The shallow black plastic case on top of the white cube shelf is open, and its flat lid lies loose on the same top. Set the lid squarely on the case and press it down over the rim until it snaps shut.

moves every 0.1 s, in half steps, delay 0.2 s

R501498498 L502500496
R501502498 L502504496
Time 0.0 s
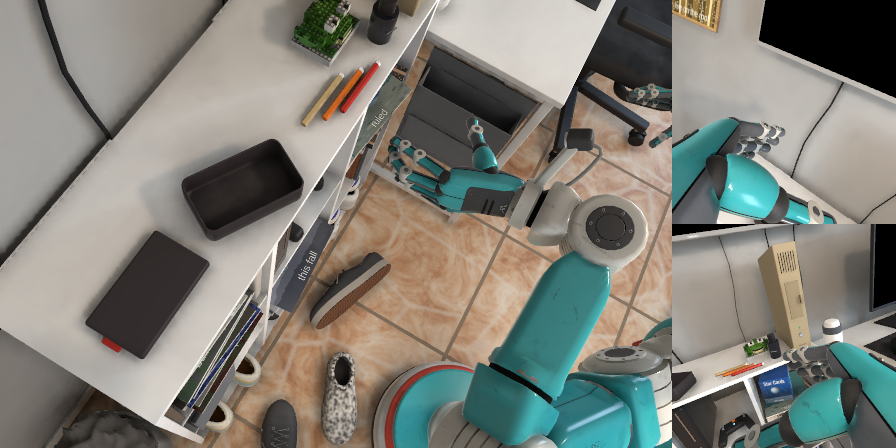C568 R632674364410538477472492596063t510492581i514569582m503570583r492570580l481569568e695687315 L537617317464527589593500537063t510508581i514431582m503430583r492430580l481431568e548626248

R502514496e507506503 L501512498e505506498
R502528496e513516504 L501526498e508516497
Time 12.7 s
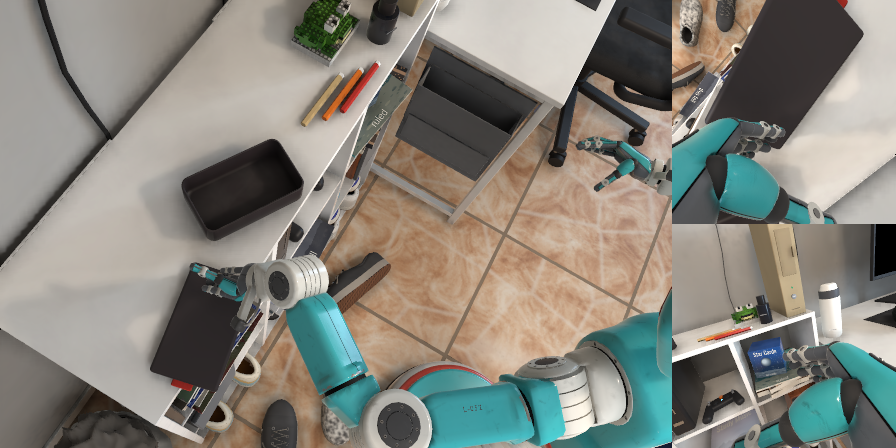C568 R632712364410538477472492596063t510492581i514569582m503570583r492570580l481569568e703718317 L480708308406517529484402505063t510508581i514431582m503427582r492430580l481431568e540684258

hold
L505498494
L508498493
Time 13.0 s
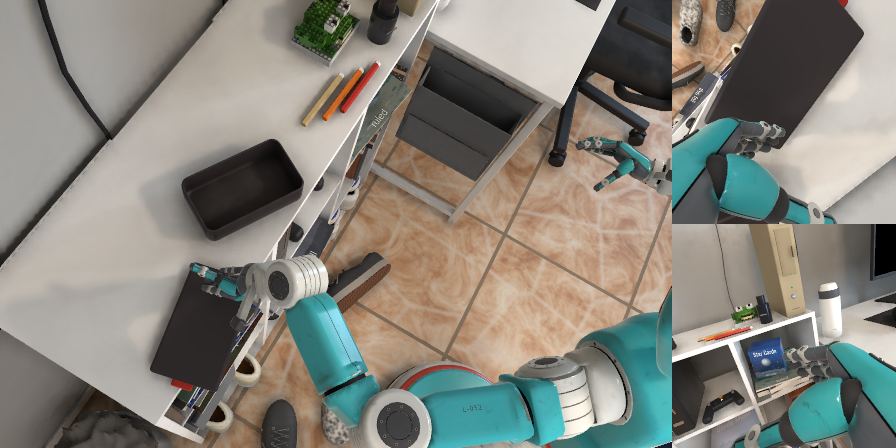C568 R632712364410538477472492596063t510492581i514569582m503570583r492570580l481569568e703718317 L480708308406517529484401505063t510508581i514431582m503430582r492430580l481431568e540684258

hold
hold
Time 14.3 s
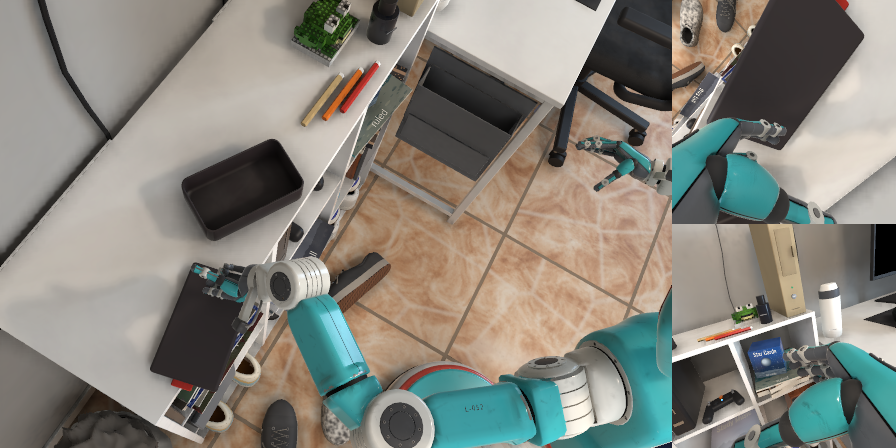C568 R632712364410538477472492596063t510492581i514569582m503570583r492570580l481569568e703718317 L481708307406517529484401505063t510508581i516431582m504430582r493473551l486474551e540682257

L525496476503504504500r500500499
L543496457504508506500t500497501i500503501r500500499
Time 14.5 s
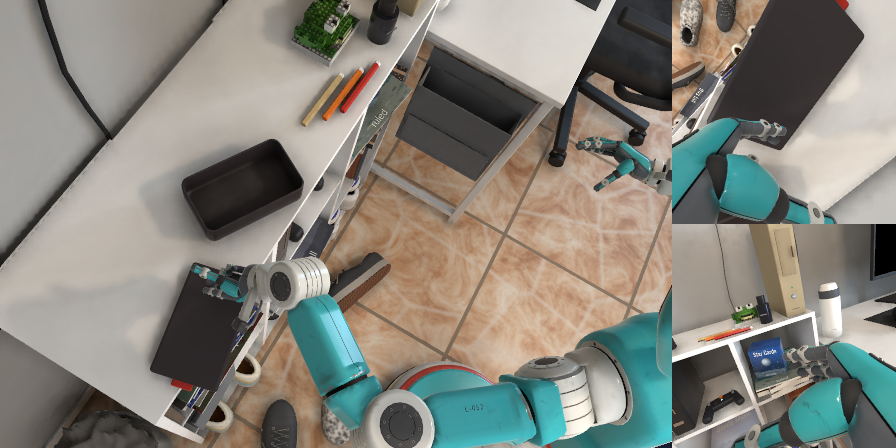C568 R632712364410538477472492596063t510492581i514569582m503570583r492570580l481569568e703718317 L481708307406517529484401505063t510508581i516431582m504430582r493474545l486475541e540682257

L553500441502508505500t500484503i500508502m500507501r500500499l501500499
L553500441502508505500t500496500i500502500m500504499
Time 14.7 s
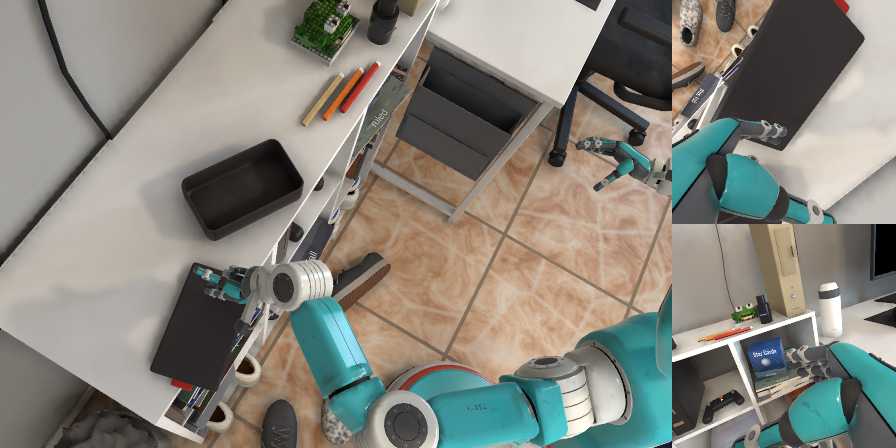C568 R632712364410538477472492596063t510492581i514569582m503570583r492570580l481569568e703718317 L483708306406516531485401505063t510507582i516432583m504431583r493473544l486475540e542677255

L550500447504508506500i500501499
L549502448504508506500t500501500i500499500m500500499
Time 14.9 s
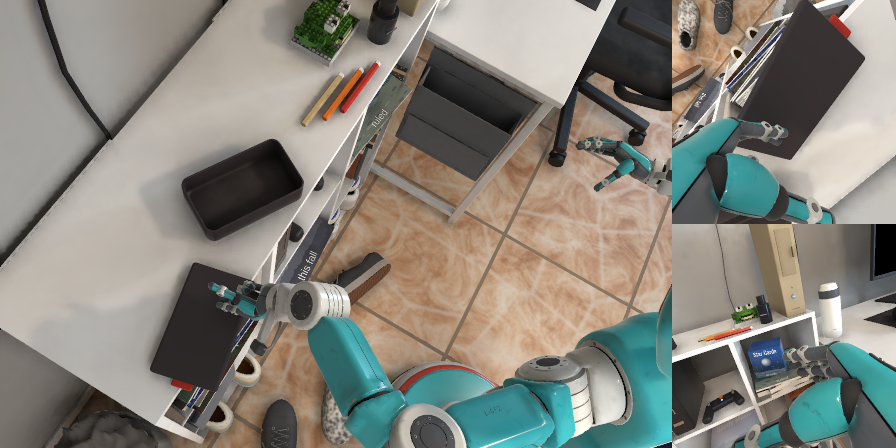C568 R632712364410538477472492596063t510492581i514569582m503570583r492570580l481569568e703718317 L487707302407514533487401504063t510505582i516433583m505432583r493474544l486475540e546669249

L545508453502508505500t501478499i499511501m500511500r500500499l500499499
L537516460501508507500t500498499i500503499m500505500r500500501l500499500
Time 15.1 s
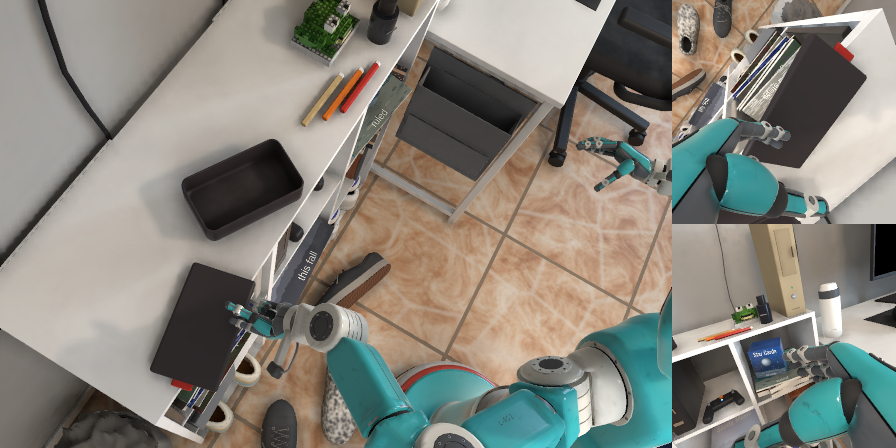C568 R632712364410538477472492596063t510492581i514569582m503570583r492570580l481569568e703718317 L492707296407512536489401504051t510498584i516437584m504436583r493473543l486475539e550664244

L523534476504508506500t500504498i500500499r500500501l500500501
L510550489504508506500t499508499i501497499m499500500
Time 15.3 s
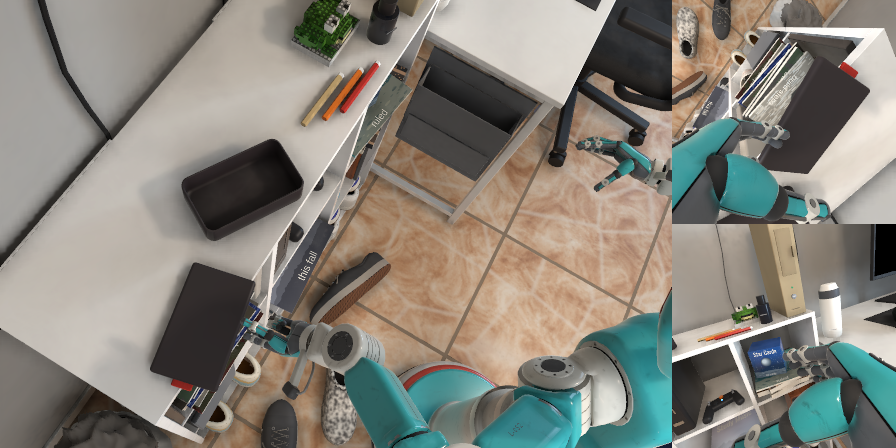C568 R632712364410538477472492596063t510492581i514569582m503570583r492570580l481569568e703718317 L499708290408509539492400503048t510496584i515438584m504438583r493473543l486474539e555663239

L502560496502508505500t500499500m500503500
L501560498502506505500t501484499i500507500m500509499r500500498l500500499
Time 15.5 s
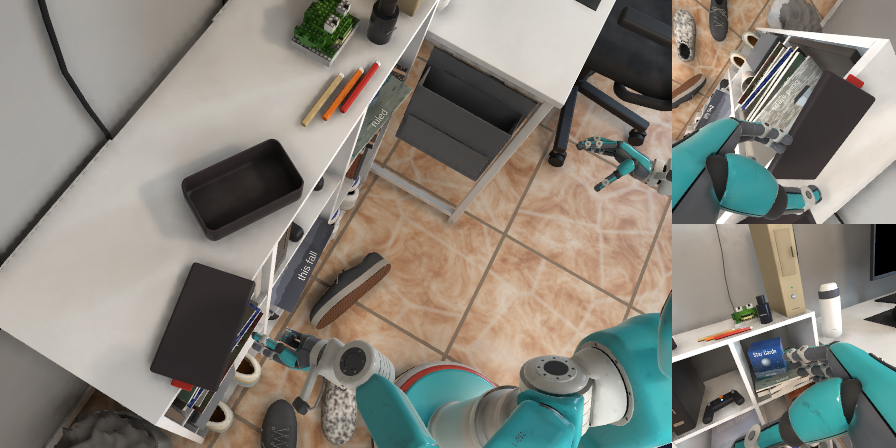C568 R632712364410538477472492596063t510492581i514569582m503570583r492570580l481569568e703718317 L501710287409506541494400502038t510490583i515442584m504442583r493473543l486474539e556665236

L498552499502506505500t500499500i500503500m500501500r500500499l500500499
L493540501502506505500i500503499e487546498
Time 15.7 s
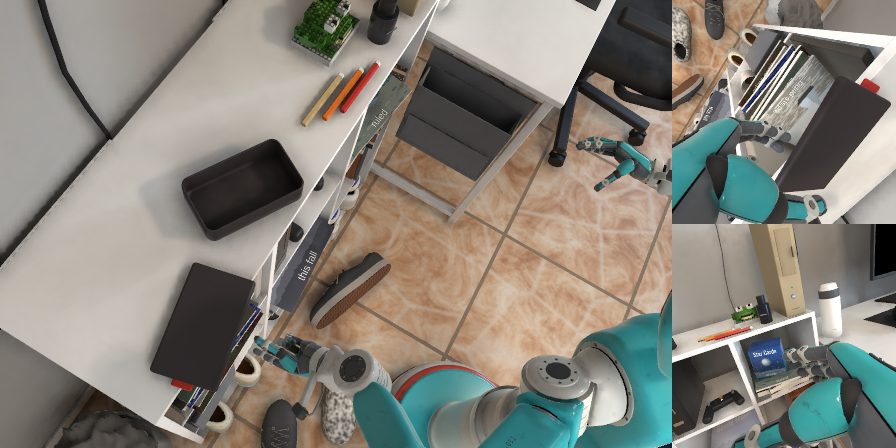C568 R632712364410538477472492596063t510492581i514569582m503570583r492570580l481569568e703718317 L502716287410504544496400501046t510497582i516439583m504442583r493473544l486474540e554670234

L485522504r500500501e488538501
L477508507l500500501e488518512
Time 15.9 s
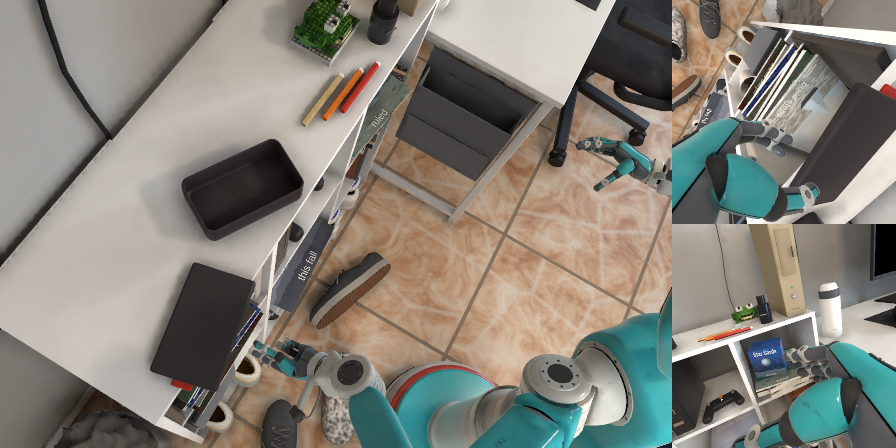C568 R632712364410538477472492596063t510492581i514569582m503570583r492570580l481569568e703718317 L501723287411502546498400500033t510488582i516443583m504447582r493473543l486474539e553675234

L472502507e485510517
L471500508e487504518
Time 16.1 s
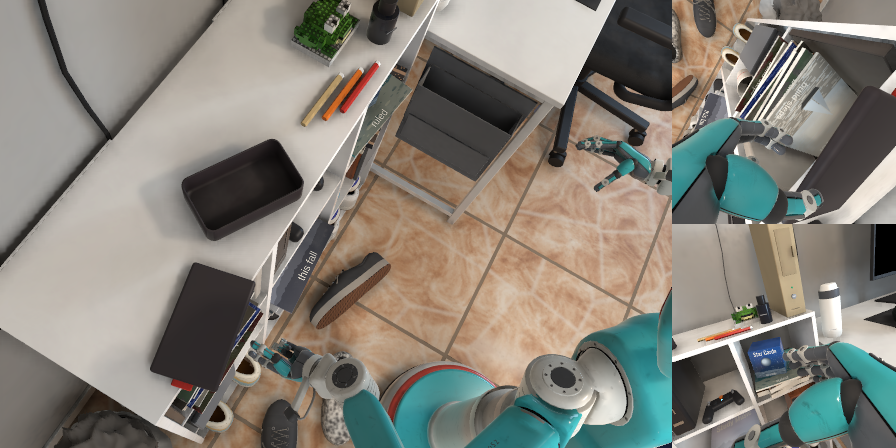C568 R632712364410538477472492596063t510492581i514569582m503570583r492570580l481569568e703718317 L499727288412500548500400500040t510494583i516444582m504444583r493474543l486474539e552679234

L471496508e486502520
L475498506
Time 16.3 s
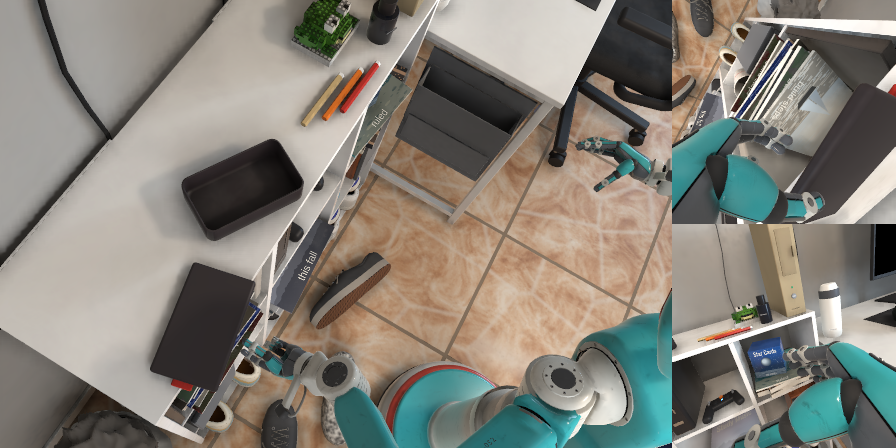C568 R632712364410538477472492596063t510492581i514569582m503570583r492570580l481569568e703718317 L497727288412500548500400500040t510495582i516444582m504444583r493474544l486474539e550680235

L488498503
hold
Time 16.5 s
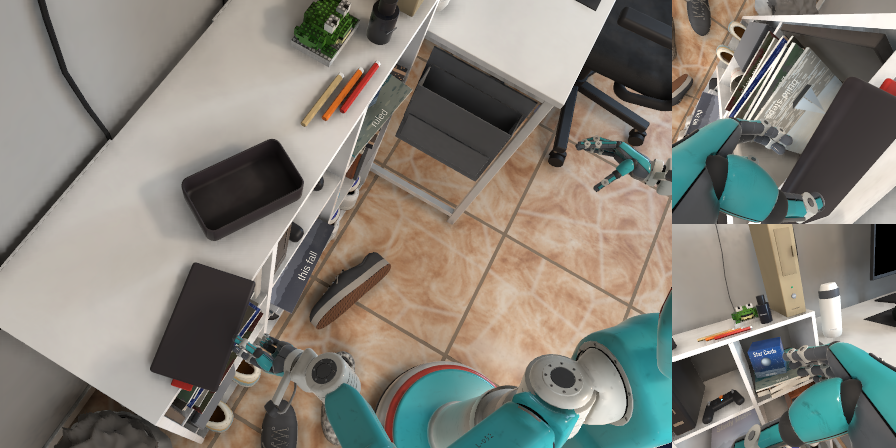C568 R632712364410538477472492596063t510492581i514569582m503570583r492570580l481569568e703718317 L493727289412500548500400500041t510495582i516444582m504444583r493474544l486474540e549681237

hold
hold
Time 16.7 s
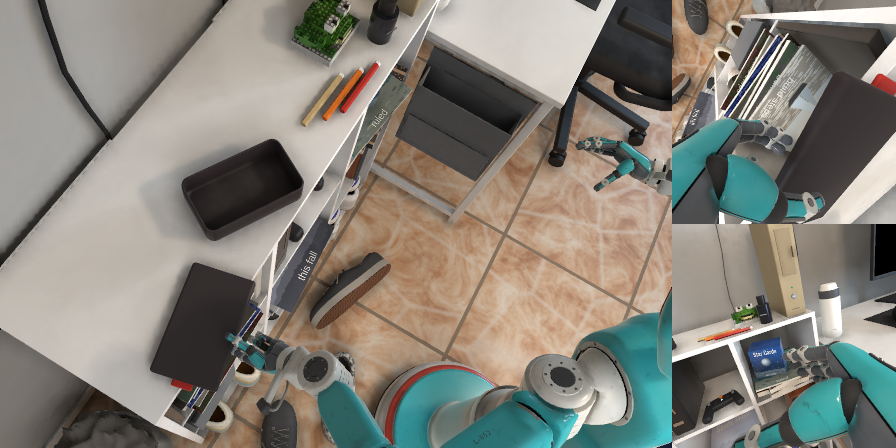C568 R632712364410538477472492596063t510492581i514569582m503570583r492570580l481569568e703718317 L491727290412500548500400500041t510495582i516444582m504444583r493474544l486474540e548681238

hold
L500498500
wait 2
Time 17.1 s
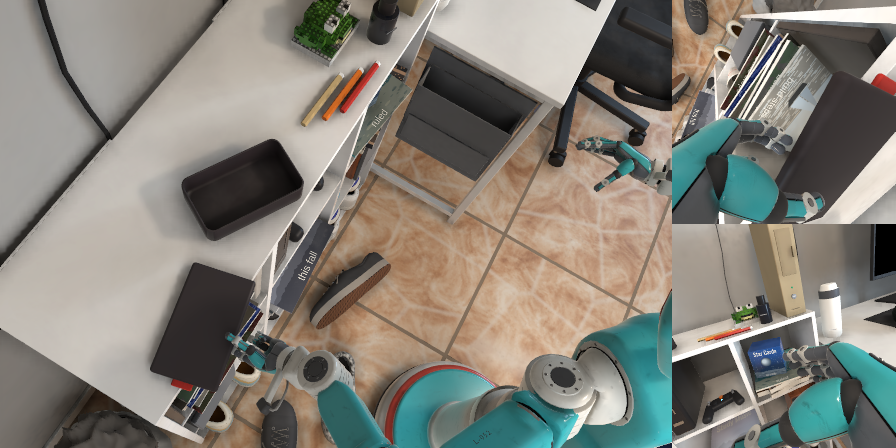C568 R632712364410538477472492596063t510492581i514569582m503570583r492570580l481569568e703718317 L491727290412500548500400500041t510495582i516444582m504444583r493474544l486474540e548681238

Li500502500m500501500
Lt500497499i500506500m500505500
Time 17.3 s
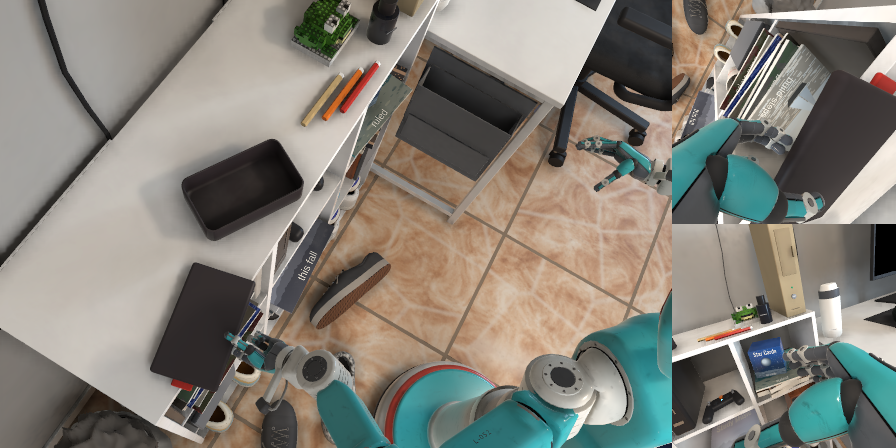C568 R632712364410538477472492596063t510492581i514569582m503570583r492570580l481569568e703718317 L491727290412500548500400500041t510495582i516444582m504444583r493474544l486474540e548681239

hold
Lt500496500i500505501m500505500
Lt500495500i500504500m500505500
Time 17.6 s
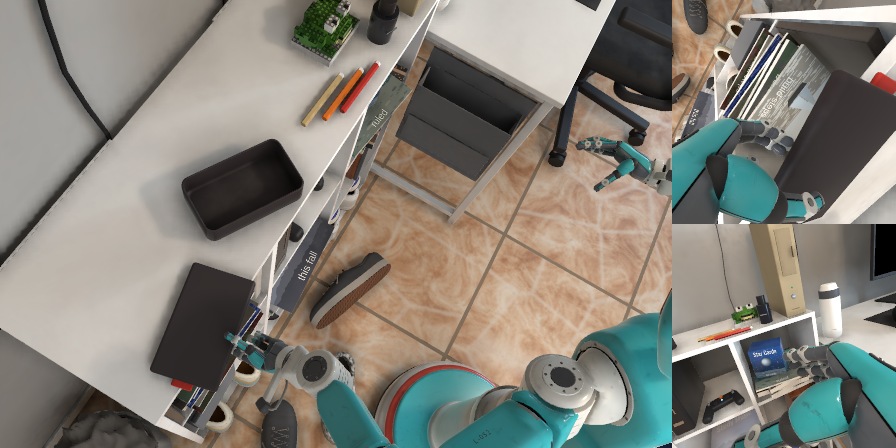C568 R632712364410538477472492596063t510492581i514569582m503570583r492570580l481569568e703718317 L491727290412500548500400500036t510493582i516448582m504446583r493474544l486474540e548681239

Li500505500m500505500
Lt500495500i500505500m500505500
